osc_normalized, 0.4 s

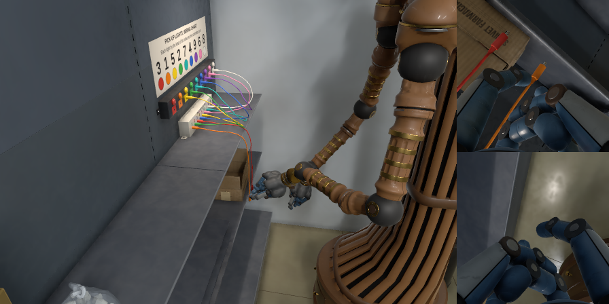R 442 -324 381, 30 -2 -95, -82 50 -27, 0, tips 0 28 136, 20 1 179, 0 -24 92, -20 0 178. L 614 31 703, 79 -14 -60, -59 10 -80, 0, tips 0 -28 136, 17 0 179, 0 25 92, -17 0 179. Base. Camera 379 1309 1641, 23 -85 -48, -97 -23 -5

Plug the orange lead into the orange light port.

[0.000, 0.000, 0.000, 0.000, 0.000, 0.000, 1.00, 0.000, 0.000, 0.000, 0.000, 0.000, 0.000, 0.000, 0.000, 0.000, 0.000, 0.000, 0.000, 0.083, -0.012, -0.061, 0.000, -0.002, -0.007, 1.00, 0.000, 0.000, 0.000, 0.000, 0.000, 0.000, 0.000, 0.000, 0.000, 0.000, 0.000, 0.000, 0.000, 0.000, 0.000]
